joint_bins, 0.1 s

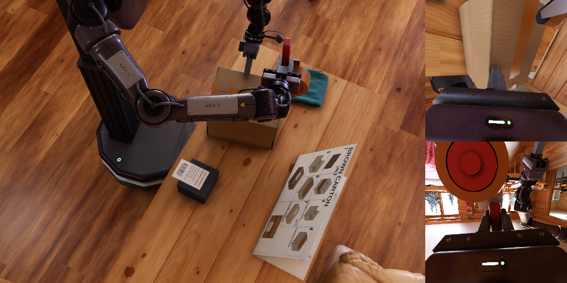R joints 67 37 -68 64 -55 49 27, 606 -55 438, -2 97 -26, -99 -4 -10, 22. L joints 83 33 -122 91 -24 12 -28, 480 17 213, 2 -59 -81, 3 -81 59, 0. Torso joints 933. Base. Camera 621 -910 1624, -12 40 -91, 96 28 0

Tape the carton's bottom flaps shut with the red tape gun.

128 128 128 128 128 128 128 28 128 130 128 132 128 125 128 9 128 132 128 128
